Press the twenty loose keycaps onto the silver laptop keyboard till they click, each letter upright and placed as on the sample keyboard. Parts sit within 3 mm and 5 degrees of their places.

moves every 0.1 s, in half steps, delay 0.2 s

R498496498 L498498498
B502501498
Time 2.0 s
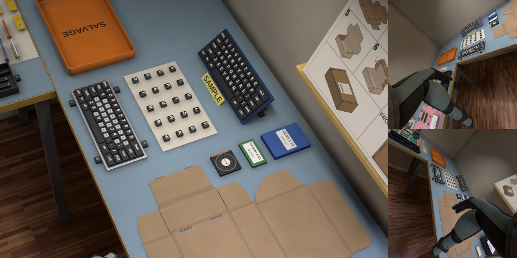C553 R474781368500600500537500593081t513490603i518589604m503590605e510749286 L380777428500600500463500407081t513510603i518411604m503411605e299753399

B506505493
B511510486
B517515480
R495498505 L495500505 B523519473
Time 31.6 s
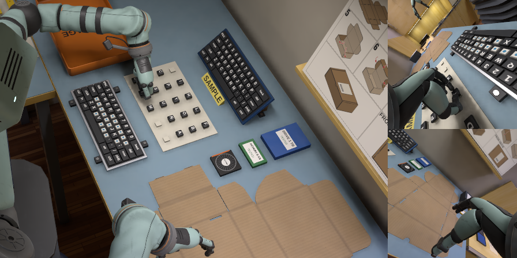C553 R515797393499600500596500526081t513490603i518589604m503590605e471758315 L488843535500600500457500590006t515474590i515449591m505463558e408803560

L428482424e448494507
L425498420
L440510437
L464518461
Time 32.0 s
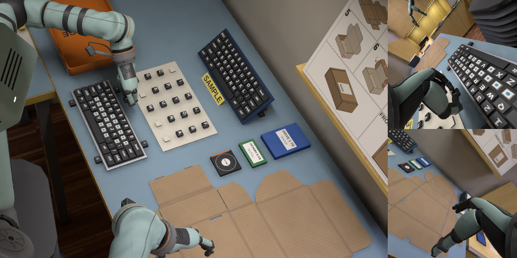C553 R514797393499600500596500526081t513490603i518589604m503590605e471758315 L476839522501600501457500590006t515474590i515449591m505463558e400799562

L483520481
L493518493
L496512497
hold
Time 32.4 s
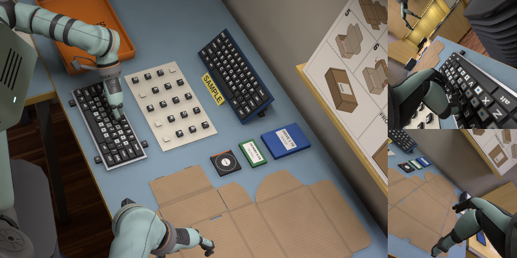C553 R515797393499600500596501526081t513490603i518589604m503590605e471758315 L470843514501600500457500590006t515474590i515449591m505463558e394801561

hold
hold
Lt500499500
Li500501500
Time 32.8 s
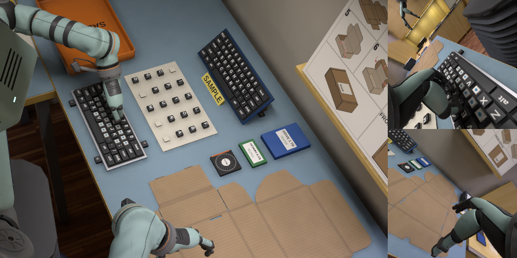C553 R514797393500600500596500526081t513490603i518589604m503590605e471758315 L470844514500600500457500590006t514474590i515449591m505463558e393802561

Lt500501500i500499500
Lt500502500i500498500
Lt500503501i500497500
Lt500504501i500497500
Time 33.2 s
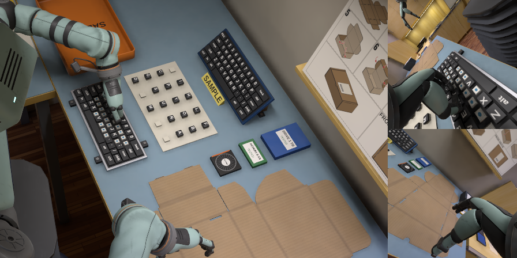C553 R514797393500600500596500526081t513490603i518589604m503590605e471758315 L470844514500600500457500590006t514474589i515449591m505463558e393802561

hold
hold
L498496502t500503501
L502484502
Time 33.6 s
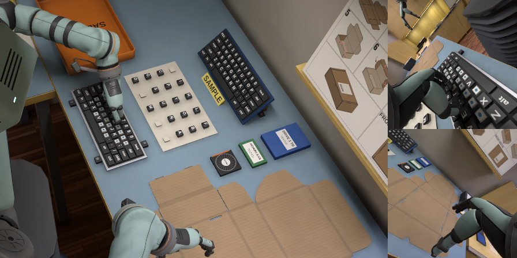C553 R514797393500600500596500526081t513490603i518589604m503590605e471758315 L470844514500600500457500590011t514477589i515445591m505463558e393802561

L513472506
L544470518t500499500i499499500m500500502
L572476529m500500503
L583486533i499499500m500501504
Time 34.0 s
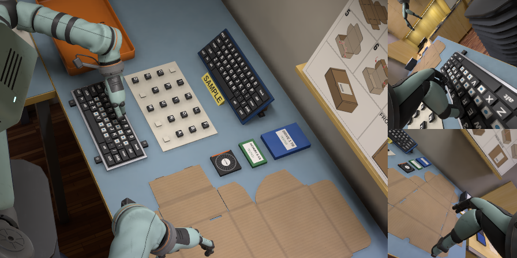C553 R514797393500600500596500526081t513490603i518589604m503590605e471758315 L472840516500600500457500590013t514479590i515445591m505463558e395800562

L583494533i500499500
L583496533m500500502
L583498533
L584502531
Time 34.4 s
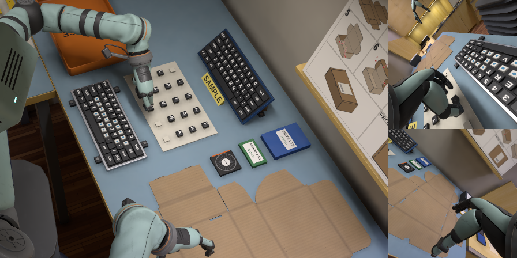C553 R515797393499600500596500526081t513490603i518589604m503590605e471758315 L491838523500600499457500590012t514478590i514444592m505464562e410801560

L578508530
L555518522
L530524512
L511520504
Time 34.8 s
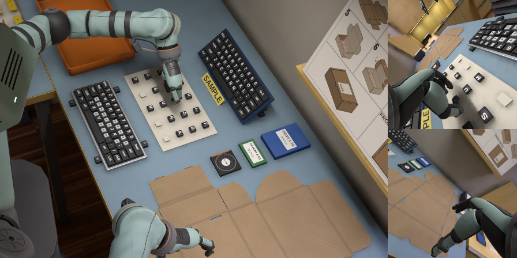C553 R515797393500600500596500526081t513490603i518589604m503590605e471758315 L509840530500600499457501590012t514478590i514444592m505463562e428802554

L500514502
L496508499
hold
hold
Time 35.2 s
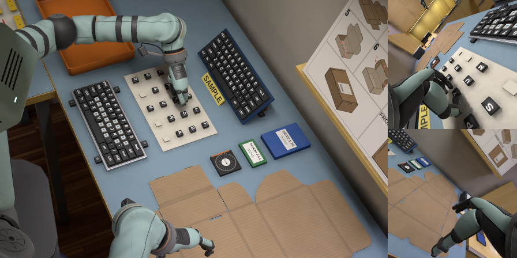C553 R514797393500600500596500526081t513490603i518589604m503590605e471758315 L511845531500600500457500590012t514478590i514444592m505463562e431804551

hold
L498496500t501495500i501505500
hold
Li500505500
Lt500498500i500505500
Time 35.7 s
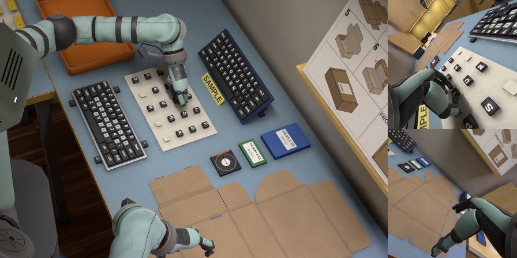C553 R515797393499600500596500526081t513490603i518589604m503590605e471758315 L511845531500600500457500590009t514476590i515446592m505463562e431805551

Lt500503500i500501500
Lt500501499i501502499m500500498
Lm500500497
Lt500498499i500502499
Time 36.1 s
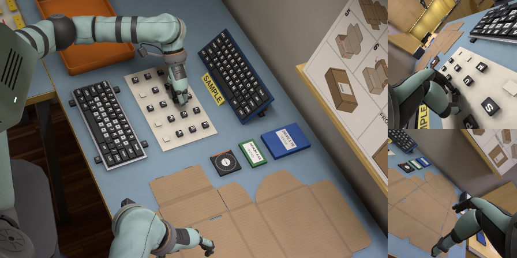C553 R515797393500600500596500526081t513490603i518589604m503590605e471758315 L511845531500600500457500590007t515475591i515449592m505463562e431805551

L498496500m500500497
L498494500
L496486499i500502499
L492472497m500500499
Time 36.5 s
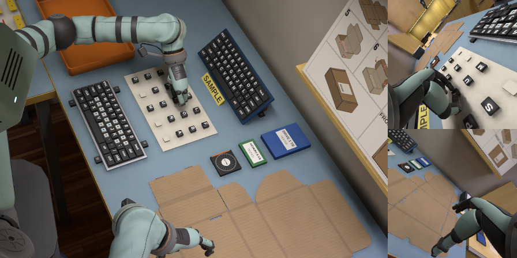C553 R515797393500600500596500526081t513490603i518589604m503590605e471758315 L511845531500600500457500590006t515475590i515450591m505463559e431805551

L470466485
L439470469e449500523
L420480459
L416490457
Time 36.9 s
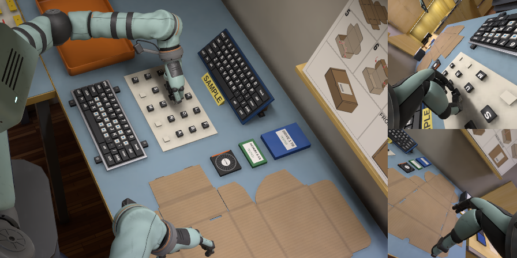C553 R515797393499600500596501526081t513490603i518589604m503590605e471758315 L507839529501600500457500590006t515475590i515450591m505463558e428803553

L416498457
L416502457
L416504457
L416504457
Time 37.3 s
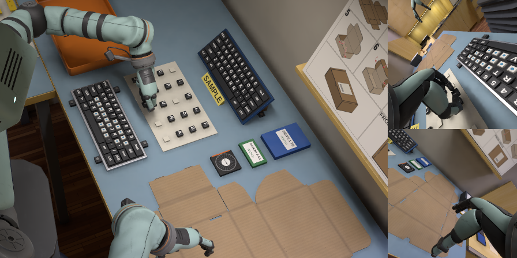C553 R514797393499600500596500526081t513490603i518589604m503590605e471758315 L489838519501600501457500590006t515475590i515450591m505463557e413802559

L431510465e451504501
L455518478
L478520488
L491518496
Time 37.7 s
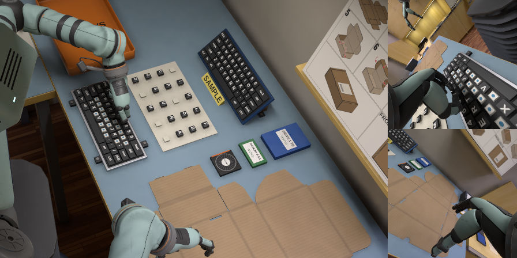C553 R514796393500600500596500526081t513490603i518589604m503590605e471758315 L473840511501600500457500590006t515475590i515450591m505463557e399801561

L496512499
hold
hold
hold
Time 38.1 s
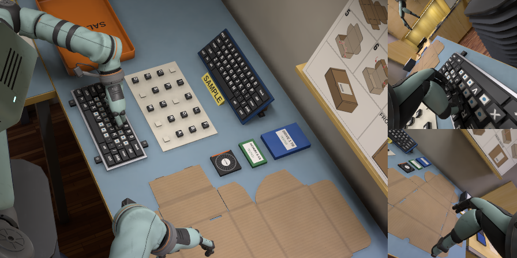C553 R515797393499600500596501526081t513490603i518589604m503590605e471758315 L471844510501600500457500590006t515474590i515449591m505463557e397804560

Li500502500
Lt500500501i500501500
Lt500501500i500499500
Lt500502500i500498499
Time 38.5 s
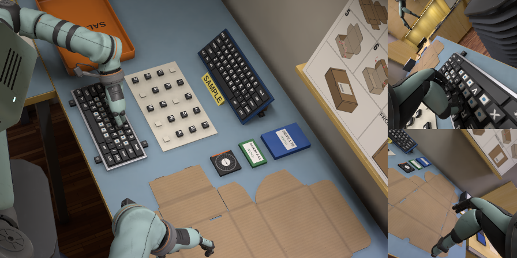C553 R515797393499600500596500526081t513490603i518589604m503590605e471758315 L471844510500600500457500590006t514474590i515449592m505463557e397804560

Lt500503501i500497500
Lt500504501i500497500
Lt500504501
Lt500504501
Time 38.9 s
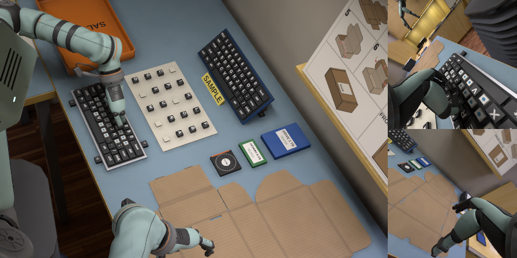C553 R515797393500600500596500526081t513490603i518589604m503590605e471758315 L471844510500600500457500590008t514475589i515447591m505463557e397804560

L500494500
L504482503t500503501
L518472511t500501500i500498500m500500501
L548470527t500498500i499498500m500500503
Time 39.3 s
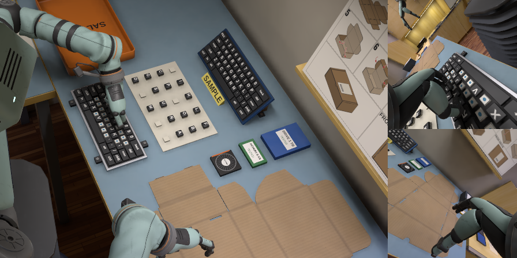C553 R514797393500600500596500526081t513490603i518589604m503590605e471758315 L472843510500600500457500590012t514479590i515445592m505463557e397803560

L572476539m500500504
L582488543
L582498543m500500502
L581502545
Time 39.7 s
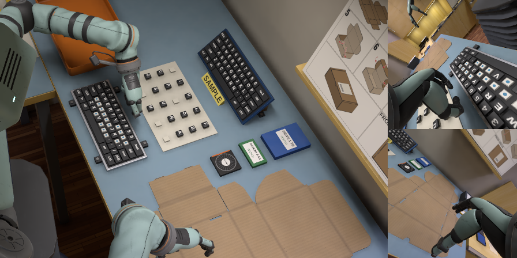C553 R515797393500600500596500526081t513490603i518589604m503590605e471758315 L484838517500600500457500590012t514478590i514444592m505463561e405801561

L572508539
L548520527
L524524512
L507520505
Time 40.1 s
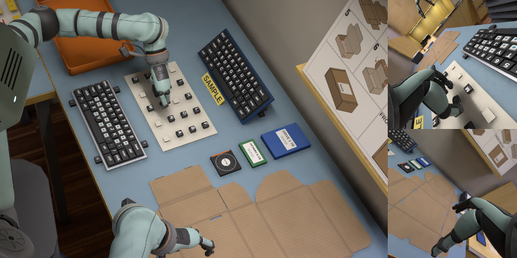C553 R515797393500600500596500526081t513490603i518589604m503590605e471758315 L501840526500600499457501590012t514477590i514443592m505463562e420803557

L500514502
hold
hold
hold
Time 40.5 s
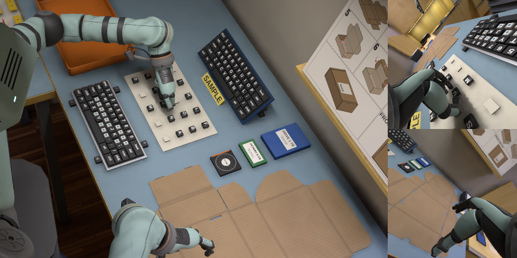C553 R514797393500600500596500526081t513490603i518589604m503590605e471758315 L503845527500600500457500590012t514477590i514443592m505463562e423805554

Lt501496500i501504500
Li501505500
Lt500496500
Li500505500
Li500505500
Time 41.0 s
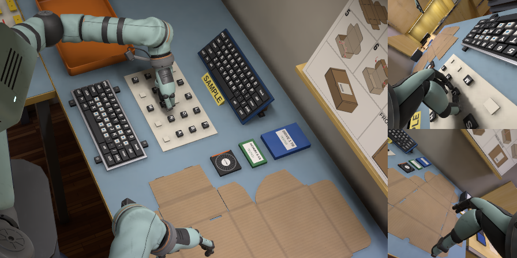C553 R515797393500600500596500526081t513490603i518589604m503590605e471758315 L503845527500600500457500590007t515475590i515447592m505463562e423805554

Lt500502500i500501500
Lt500500499i500501498m500500499
Lm500500497
Lt500497499i500503499
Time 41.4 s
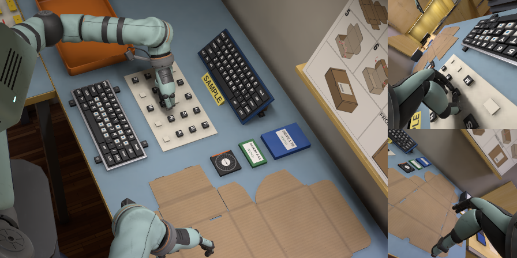C553 R514797393500600500596500526081t513490603i518589604m503590605e471758315 L503845527500600500457500590006t514475591i515449592m505463562e423805554

Lm500500497
hold
L498496500
L498490498m500500499
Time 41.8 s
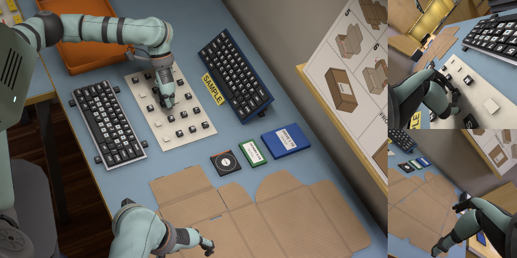C553 R514797393500600500596500526081t513490603i518589604m503590605e471758315 L503845527500600500457500590006t514475590i515450591m506463558e423805554

L494478497
L480468486
L451468465e465496516
L428476449e448498517
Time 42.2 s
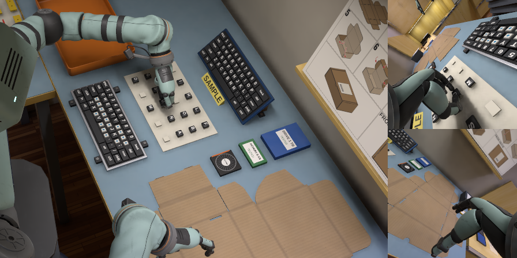C553 R515797393499600500596501526081t513490603i518589604m503590605e471758315 L502842526500600500457500590006t514475590i515450592m506463557e423804555

L421488443e444498516
L421496443e445498513
L421504443e448502507
L430510451
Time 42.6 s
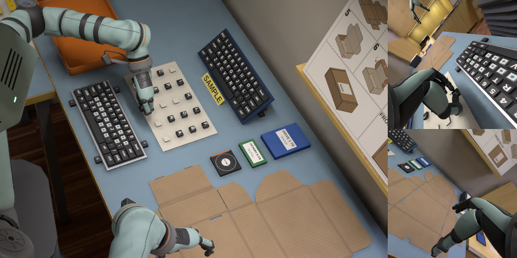C553 R514797393500600500596500526081t513490603i518589604m503590605e471758315 L487838515501600501457500590006t514475590i515450592m506463557e412803559

L451516465
L473520481
L489520494
L496514499
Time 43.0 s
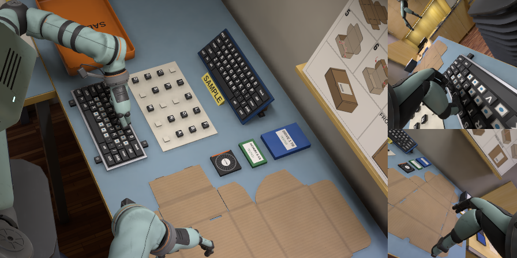C553 R514797393500600500596500526081t513490603i518589604m503590605e471758315 L474841506501600500457500590006t514475590i515450592m506463557e402803560

hold
L498500500
hold
hold
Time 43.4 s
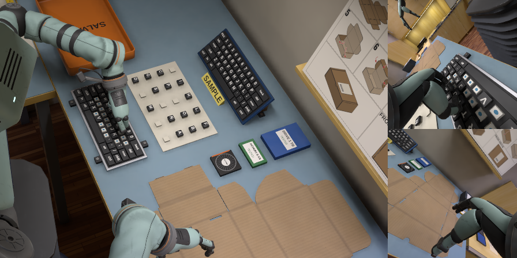C553 R515797393500600500596500526081t513490603i518589604m503590605e471758315 L474844506500600500457500590006t514475590i515449592m506463557e401805559

Lt501499499i500502499
Lt500499500i500501500
Lt500501500i500499500
Lt500502500i500498500
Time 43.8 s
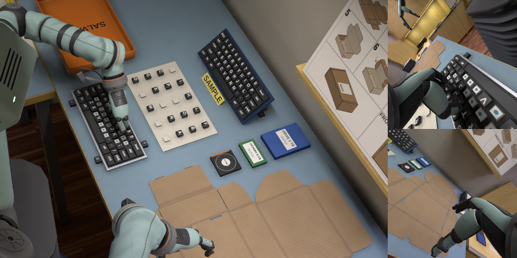C553 R515797393500600500596500526081t513490603i518589604m503590605e471758315 L474844506500600500457500590006t514474590i515449592m506463557e401805559

Lt500503501i500497500
Lt500504501i500497500
Lt499505501i499497500
Lt499505501
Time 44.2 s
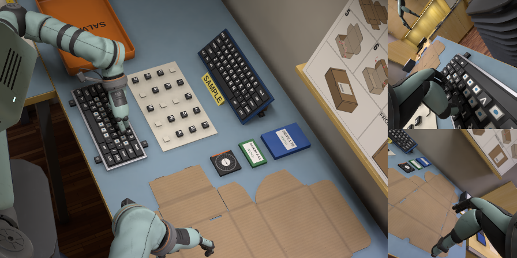C553 R514797393500600500596500526081t513490603i518589604m503590605e471758315 L474844506500600500457500590008t514475590i515447592m506463557e401805559

L500494502
L501482504t500503501
L514472515t500500501i500499499m500500501
L540470540t501497500m500500503
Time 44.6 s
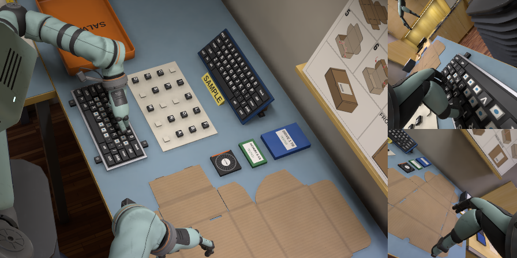C553 R515797393499600500596500526081t513490603i518589604m503590605e471758315 L474843506500600500457500590014t513480590i514445592m506463557e401805560

L558476561i500499500m500500504
L565488568
L567494569m500500502
L565496568
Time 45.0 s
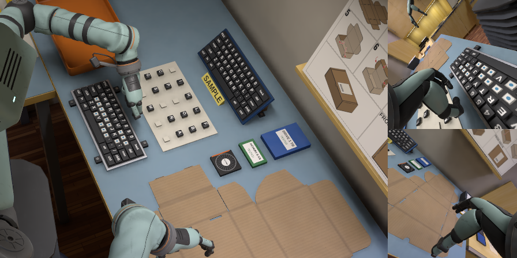C553 R515797393500600500596500526081t513490603i518589604m503590605e471758315 L484838516500600500457500590012t514478591i514444591m506463560e406801560

L565498568m500500501
L565500568
L565502568
L567502569
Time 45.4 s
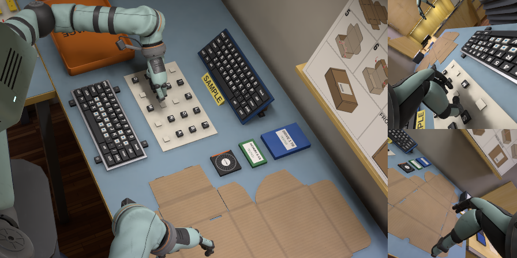C553 R514797393500600500596500526081t513490603i518589604m503590605e471758315 L499838532500600499457501590012t514477591i514444592m506463562e418801558

L558508561
L538518539
L519522520
L505518507
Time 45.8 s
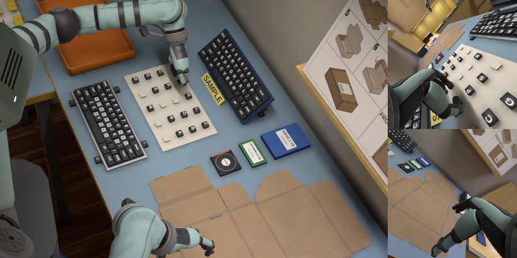C553 R515797393500600500596500526081t513490603i518589604m503590605e471758315 L513840546500600499457501590012t514477591i514443592m506463562e433799552

L500514502
hold
hold
hold
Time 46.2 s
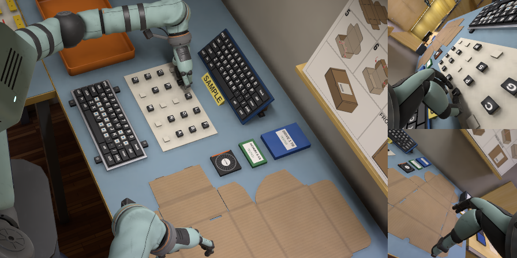C553 R514797393500600500596500526081t513490603i518589604m503590605e471758315 L514845547500600500457500590012t514477591i514443592m506463562e437800549

Lt501496500i501505500
hold
Lt500496500i500505500
Li500505500
Lt500498500i501505500
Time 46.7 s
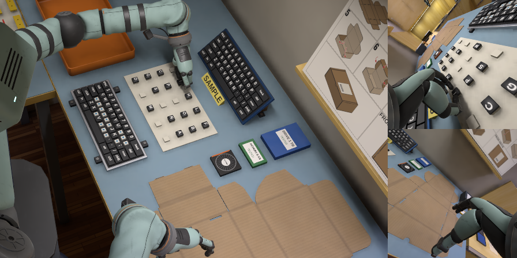C553 R515797393500600500596500526081t513490603i518589604m503590605e471758315 L514845547500600500457500590008t515475591i515447592m506463562e437800549

Lt500501499i500502499
Lt500500498m500500498
Li500501498m500500497
Lt500497499i500503499
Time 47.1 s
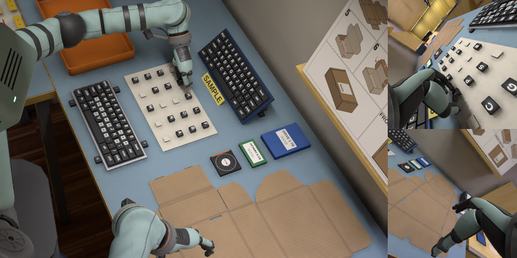C553 R514797393500600500596500526081t513490603i518589604m503590605e471758315 L514845547500600500457500590006t515475591i515450593m506463562e437800549

Lm500500497
L496488497
L493476495
L483468483t501497499
